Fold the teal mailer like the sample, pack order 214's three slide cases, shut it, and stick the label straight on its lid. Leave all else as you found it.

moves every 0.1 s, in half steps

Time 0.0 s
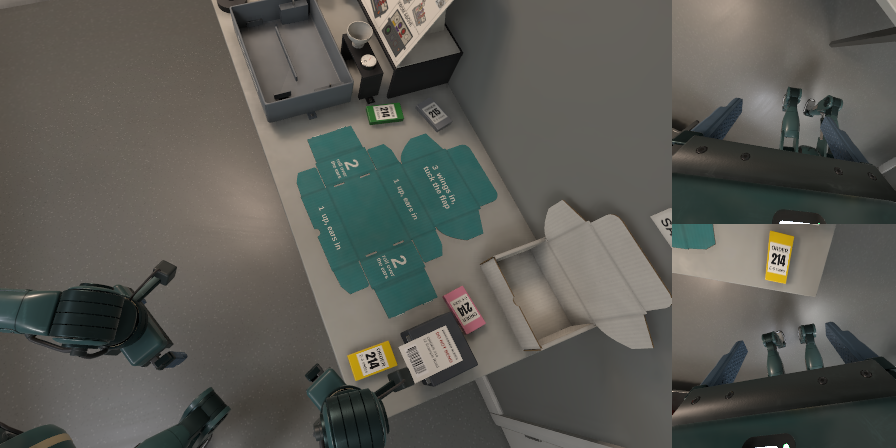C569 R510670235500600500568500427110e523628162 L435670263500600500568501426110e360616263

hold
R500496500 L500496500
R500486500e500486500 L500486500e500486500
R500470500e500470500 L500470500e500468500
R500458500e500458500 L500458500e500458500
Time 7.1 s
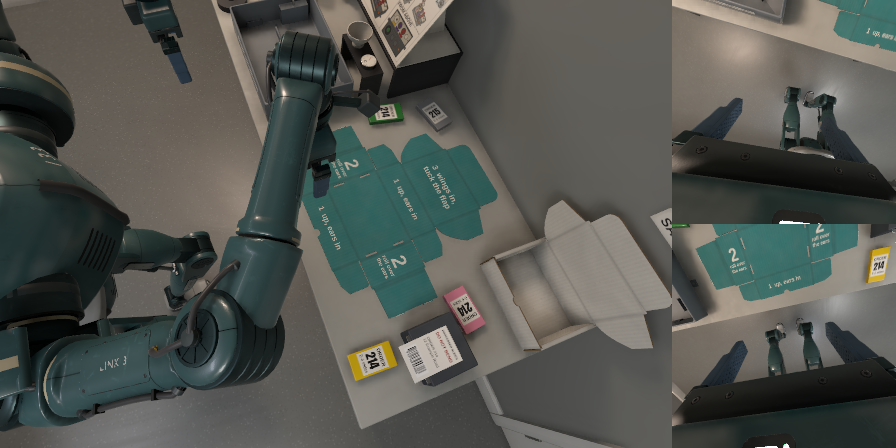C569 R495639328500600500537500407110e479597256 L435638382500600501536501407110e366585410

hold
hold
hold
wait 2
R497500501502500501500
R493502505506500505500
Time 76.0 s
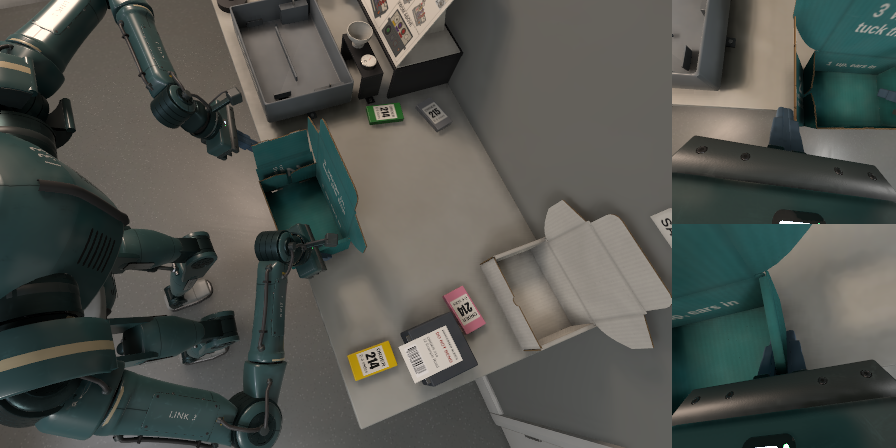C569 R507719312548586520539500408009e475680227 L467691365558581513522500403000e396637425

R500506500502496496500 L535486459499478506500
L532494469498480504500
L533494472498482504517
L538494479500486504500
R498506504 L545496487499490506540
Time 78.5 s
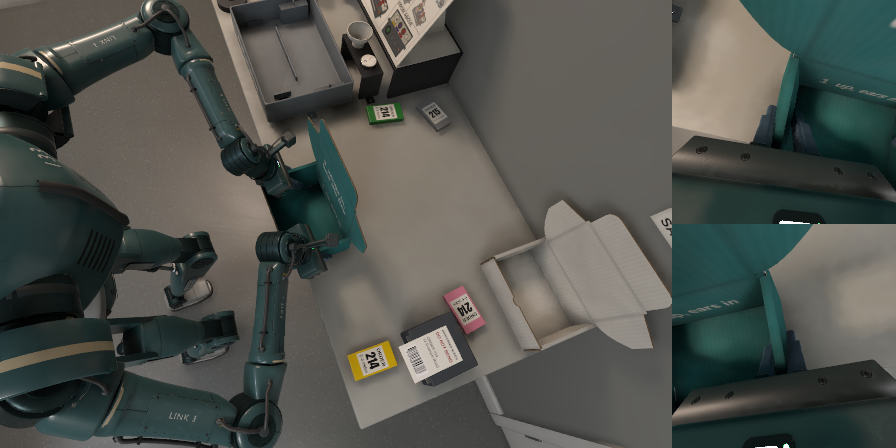C569 R507719312547586520540500408009e475679226 L490715357551584519538498408022e423648408

L493510514504498505490
L494510511506498505490
L495512509506498505491
L495512509504496505491
L495510509504496505491
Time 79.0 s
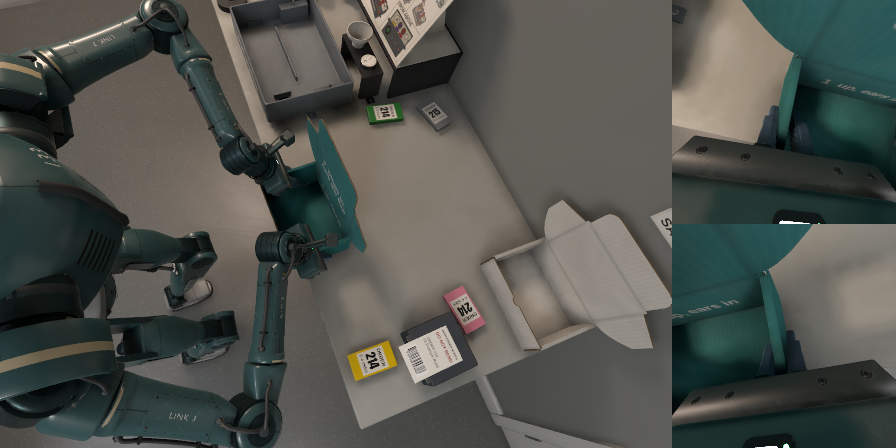C569 R507719312547586520540500408009e475679226 L489714358551584519538498408016e422648409

hold
hold
L499510502503498504495
L501510503503498504495
L501510503503498504495
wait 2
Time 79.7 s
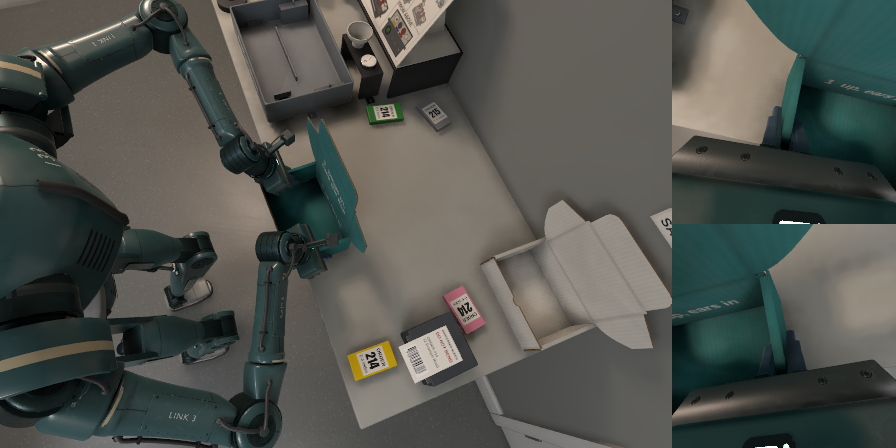C569 R507719312547586520540500408009e475679226 L489715359550584520538499408009e422648409

L498516504503496504508
L498522504
L498532504504498502508
L496536503
L496540503
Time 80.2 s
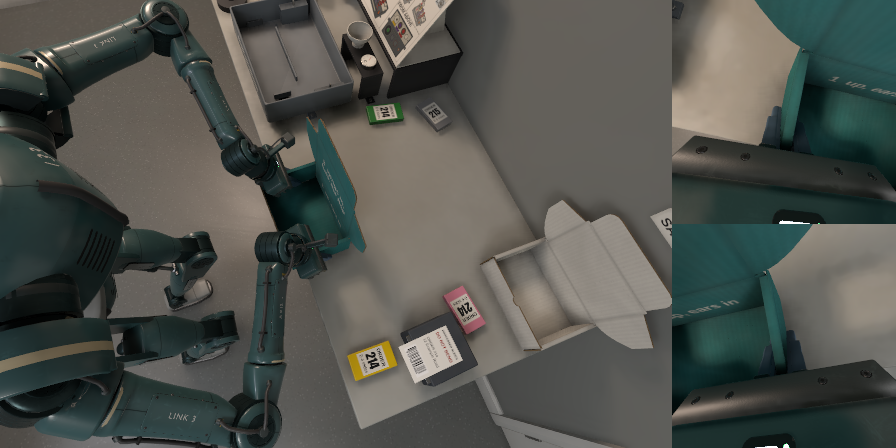C569 R507718312548585521540500408009e475679226 L489717359550585520538499408010e422649408

L498546504
L500546504
hold
hold
R502506505500500500504 L503518506506498497504
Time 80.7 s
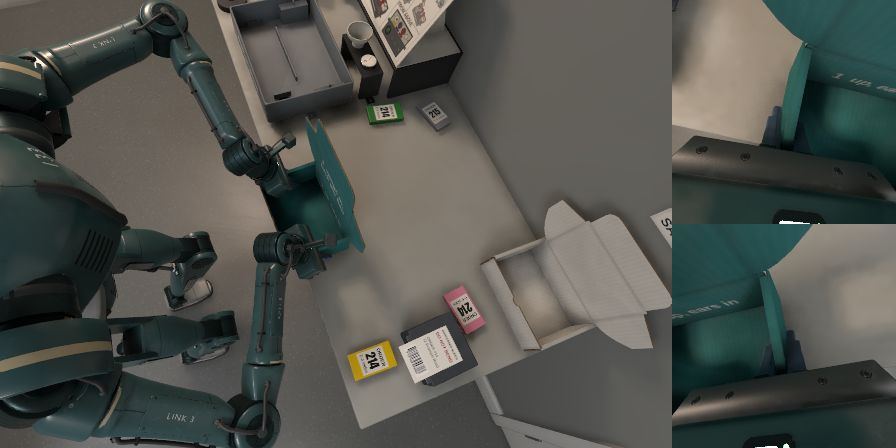C569 R507718312549585521540500408009e475680226 L488718359547586519538499408009e422650408

R504500509 L506496505e503496499
R510488516500504500500 L517482516505500496500e501484503
R511478522500508500500 L524474524505504496500e496480507
R505482516500506500500 L517478516504504497500e497484505
R499492506 Le503492499
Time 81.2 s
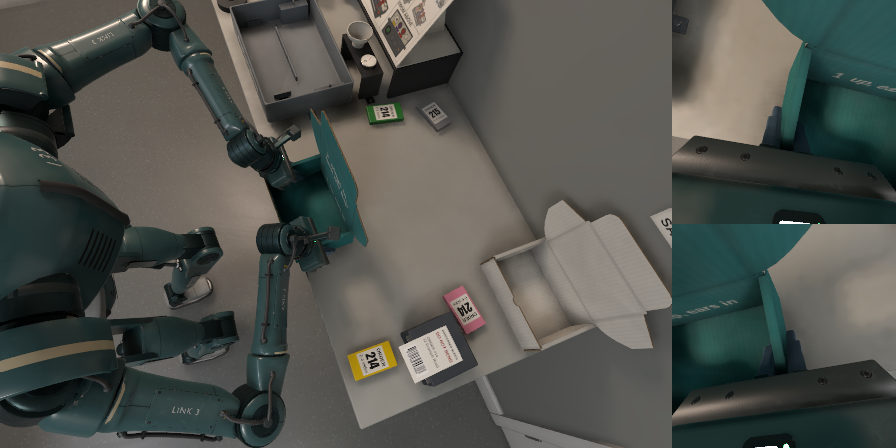C569 R509715316550585520537500407009e476679230 L491715362549585519536500407009e421647410

L503496499
hold
B501500500
B508498500
B521494499
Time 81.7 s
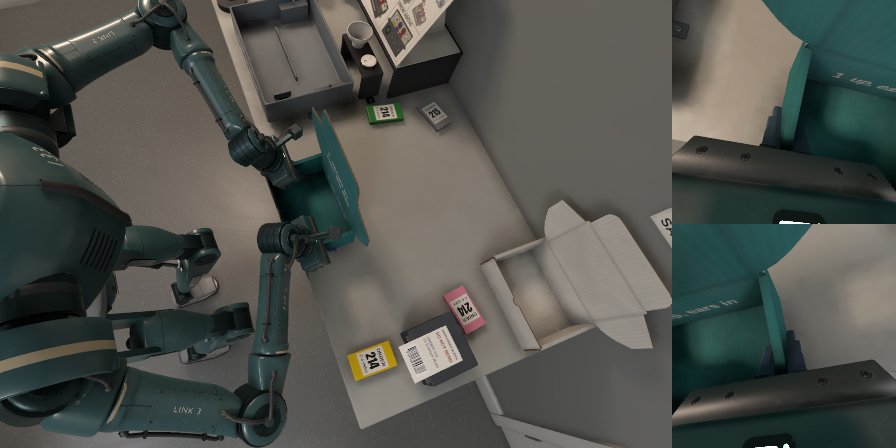C569 R510715316550584520537500407009e477679230 L493714363549585519536500407009e422646410

B536490497
B548488497
B555486497
B556485497
B551486496
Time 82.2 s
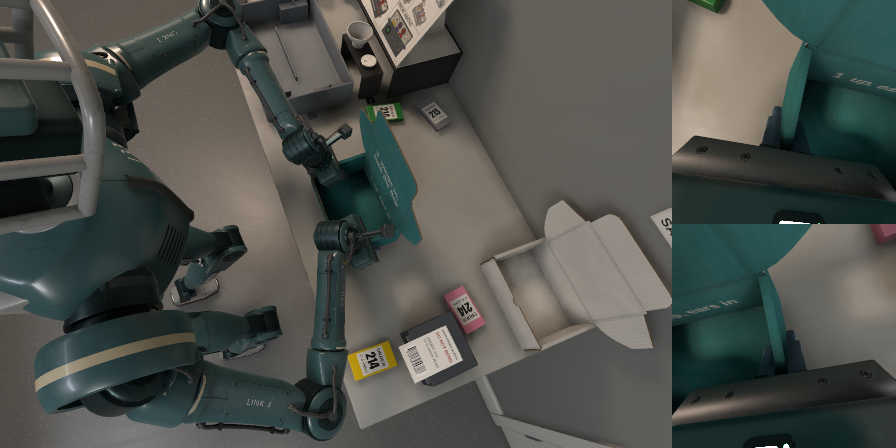C569 R538716317550585519535500406009e502679232 L522715364549585518535500406009e449646412

B543489497
B531492498
B516496499
hold
hold
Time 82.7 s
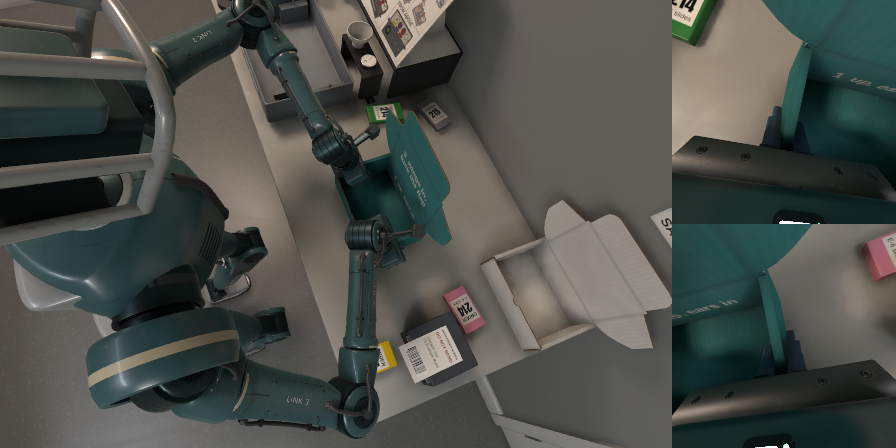C569 R550715318550584519535500406009e516679233 L534715365549585518534500406009e464646414

hold
R499500502
hold
hold
R496512500500500500500 L501512498500500500500
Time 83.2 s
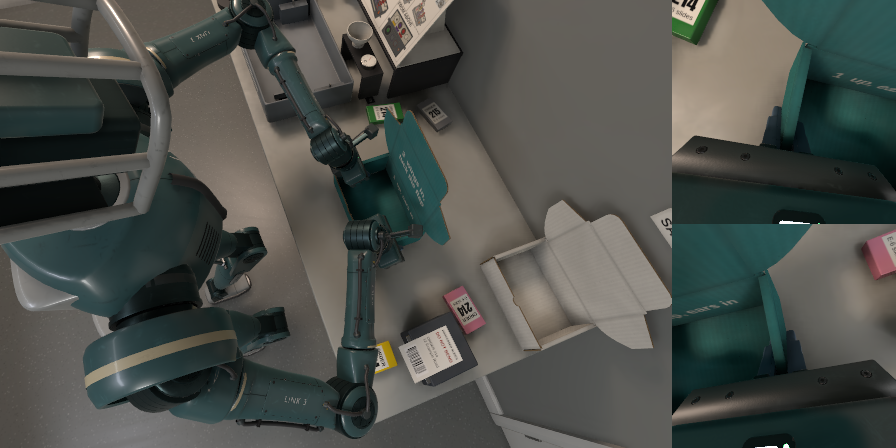C569 R550716318550584519535500406009e516679233 L533715365549585518534500406009e464646414

R493520501500500500510 L501522498500500500510
R494514503500500500506 L501514498501500498506
R495504502499500502517 L501502498501498498521
L500500500
R500492500 L498494499503498499500
